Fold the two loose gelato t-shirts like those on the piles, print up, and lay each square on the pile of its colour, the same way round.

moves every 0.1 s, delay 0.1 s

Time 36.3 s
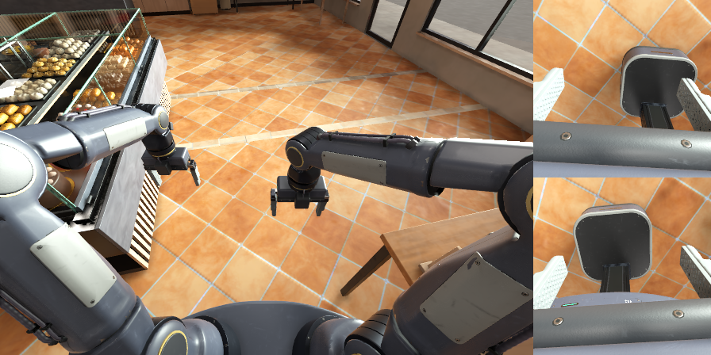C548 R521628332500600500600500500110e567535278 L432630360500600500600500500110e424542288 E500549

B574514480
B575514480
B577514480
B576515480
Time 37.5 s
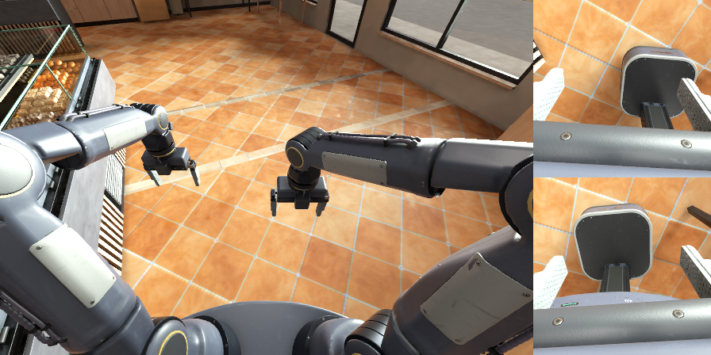C548 R521628331500600500600500500110e566535280 L432630360500600500600500500110e423541291 E500549

B548510487
B543509489
B539508490
B532506491
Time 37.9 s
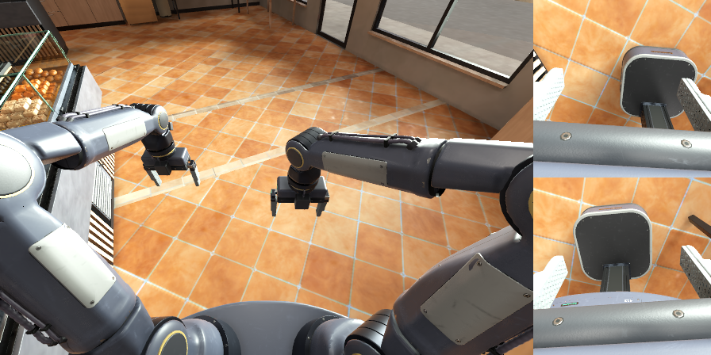C548 R521628331500600500600500500110e567535278 L432630360500600500600500500110e424541287 E500549

B527505492
B521504494
B515503496
B508502498
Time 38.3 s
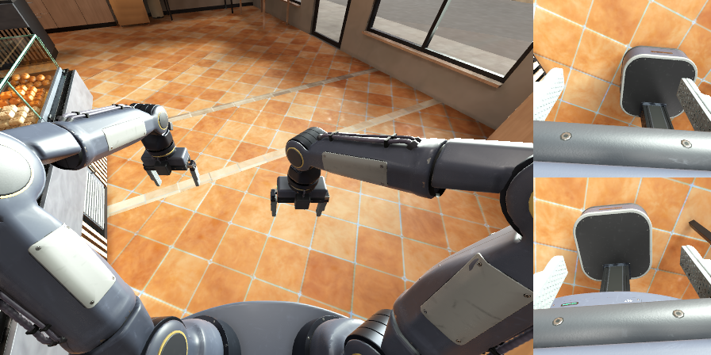C548 R521628331500600500600500500110e567535277 L432630359500600500600500500110e424541287 E500549

hold
hold
hold
hold
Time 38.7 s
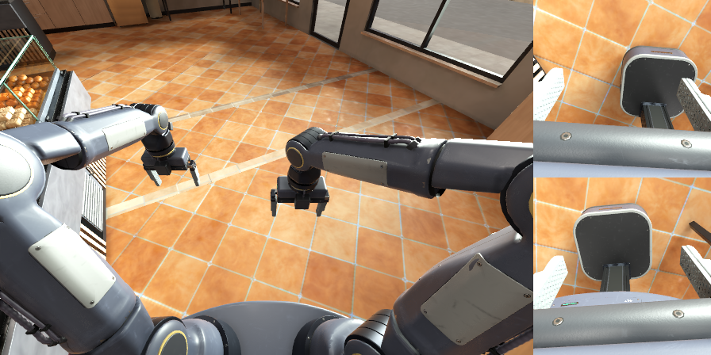C548 R521628331500600500600500500110e567535278 L432630360500600500600500500110e424541287 E500549

hold
hold
hold
R507503497501500500497 L500502494501500500497
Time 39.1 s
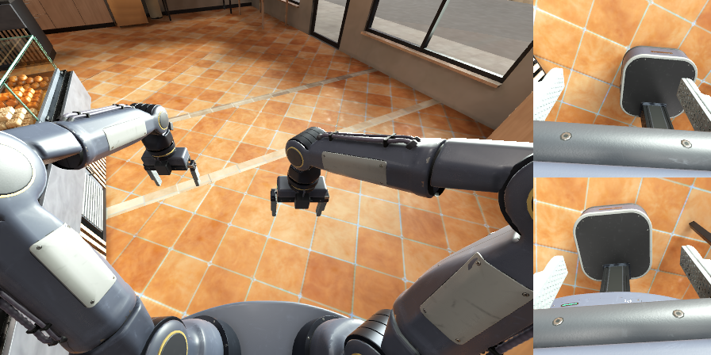C548 R521628331500600500600500500110e567535278 L432630360500600500600500500110e424542288 E500549

R515507496501500500489 L499506488501500500489
R525511494502500500500 L497510481502500500500
R532515492503500500481 L496513476503500500481
R537518490503500500500 L496516472503500500500
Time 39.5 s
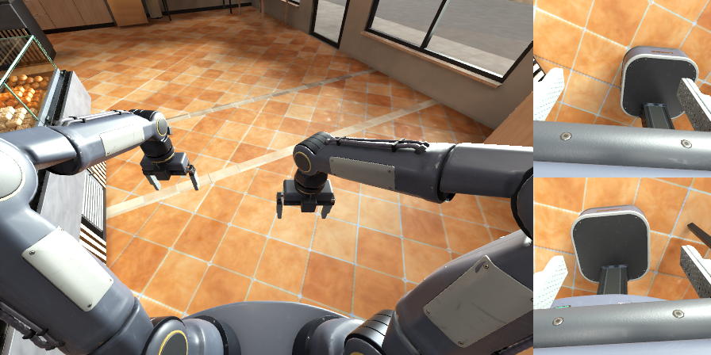C548 R528632330500600502600500500099e571535274 L431633355500600502600500500105e422540282 E500549

R540519490503500500491 L496517470503500500485
R540519491503500500500 L495517470503500500500
R540519491504500500491 L495518470503500500491
R540519490504500500500 L495518470503500500500
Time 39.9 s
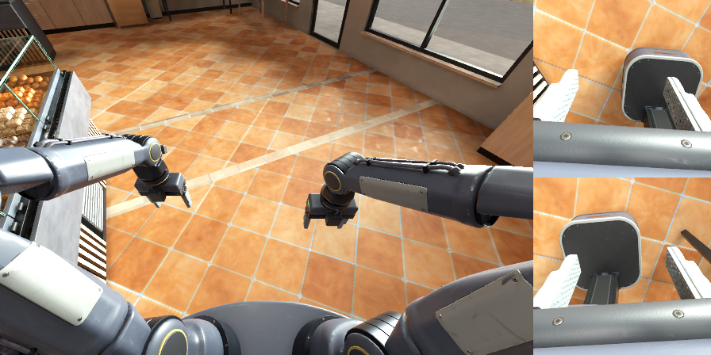C548 R542639327500600505600500500083e575535269 L429640344500600506600500500083e421538276 E500549

R540519490503500500492 L495518470503500500492
R540519491503500500500 L495517470504500500500
R540519491503500499492 L495517470503500500493
R538518491503500499500 L496516471503500500500
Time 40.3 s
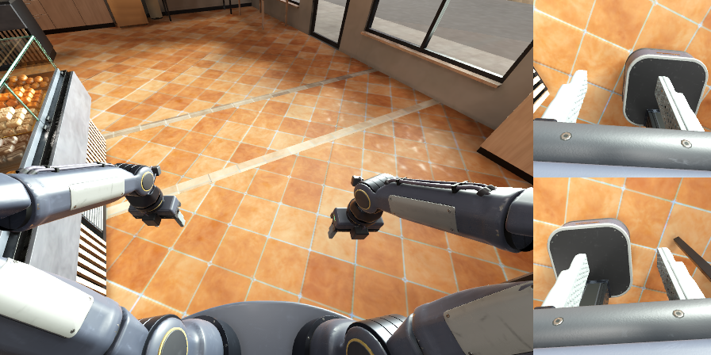C548 R558647323499599510600501500066e578535263 L427648332500599511600500500066e420537268 E500549

R535517491503500499497 L496515474503500500496
R527513493503500500500 L497512479
R519508495 L497508485501500500500
R510504497 L498504492
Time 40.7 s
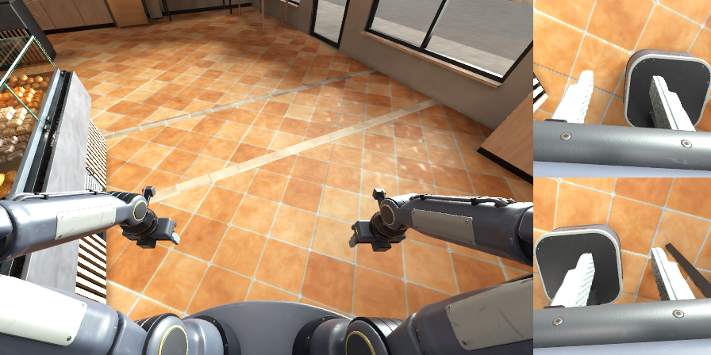C548 R572654320500599514600500500055e579536263 L425654322500599515600500500055e420536264 E500549

hold
hold
R500499500
hold
hold
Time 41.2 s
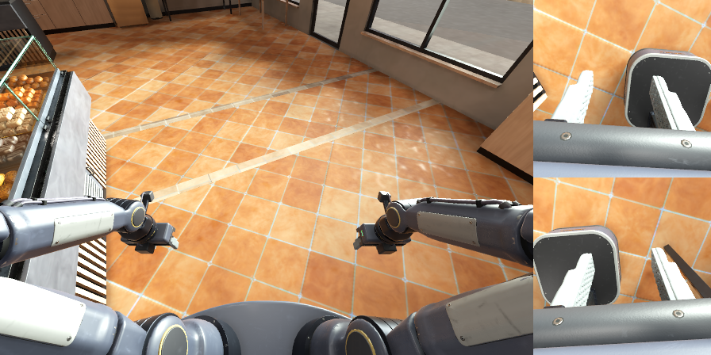C548 R575655320500599515600500500055e580536263 L425655320500599515600500500055e420536263 E500549

hold
R500499498 L501499498
hold
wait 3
B503500497
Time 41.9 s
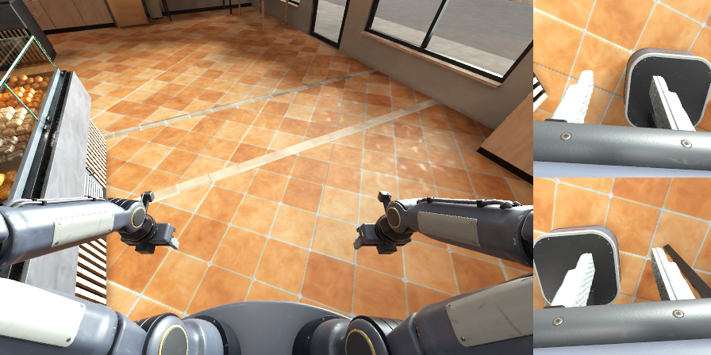C548 R575655320500599515600500500055e580536263 L425655320500599515600500500055e420536262 E500549

B509501493
B516501487
B523501482
B529501477
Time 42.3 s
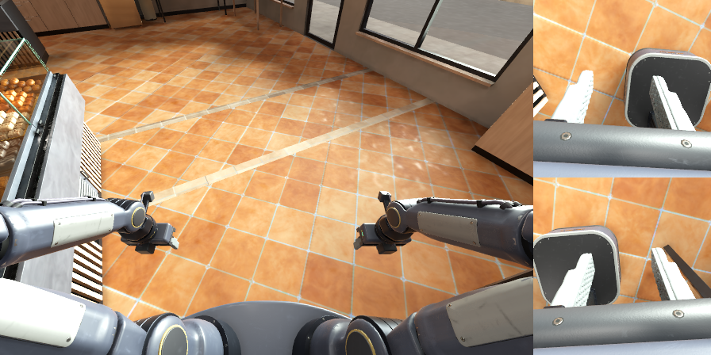C548 R575655320500599515600500500055e580536262 L425655320500599515600500500055e420536261 E500549

B535502472
B540502468
B546502463
B552502459
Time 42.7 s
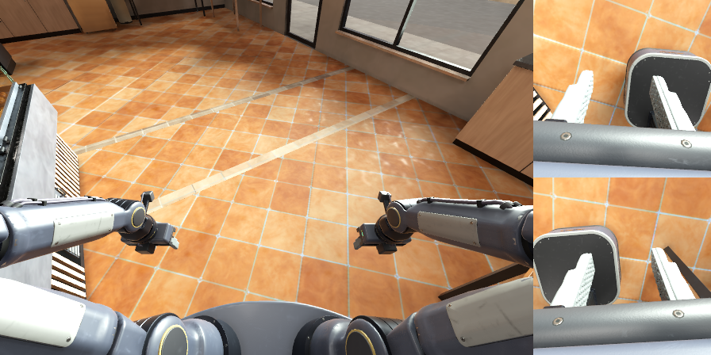C548 R575655320500599515600500500055e580536262 L425655320500599515600500500055e420536260 E500549

L500500501 B556502455
B562502451
R500500501 B565501448
B568501446
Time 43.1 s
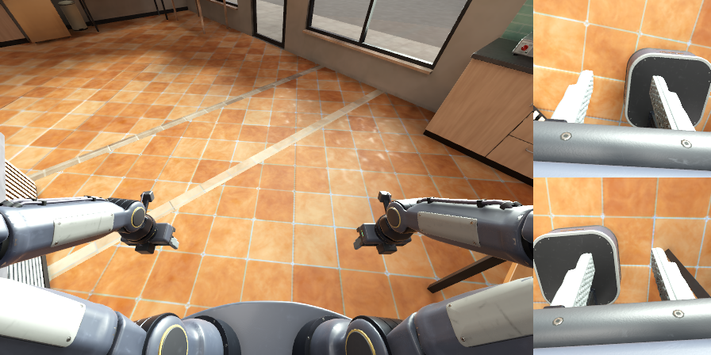C548 R575655320500599515600500500055e580536261 L425655320500599515600500500055e420536258 E500549

B571501443
B573502442
B575502440
B576501439
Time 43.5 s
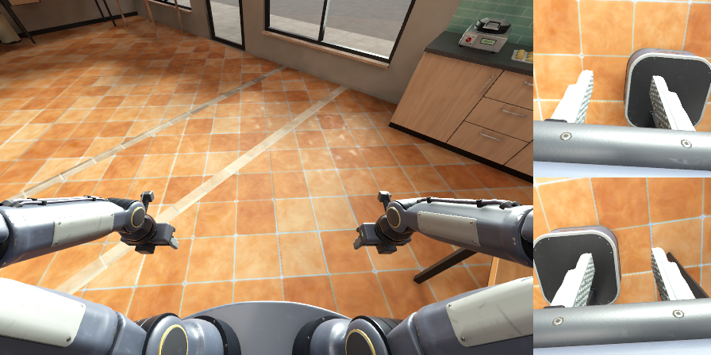C548 R575655320500599515600500500055e580536263 L425655320500599515600500500055e420536263 E500549

B577501439
B576501440
B576501439
B575501439
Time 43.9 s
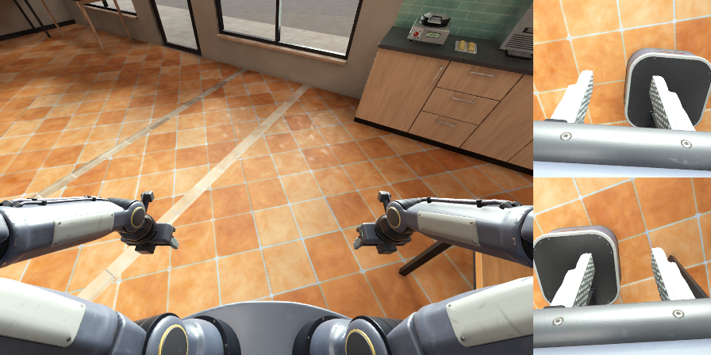C548 R575655320500599515600500500055e580536260 L425655320500599515600500500055e420536257 E500549

B573502442
B568502446
B568501446
B563501449
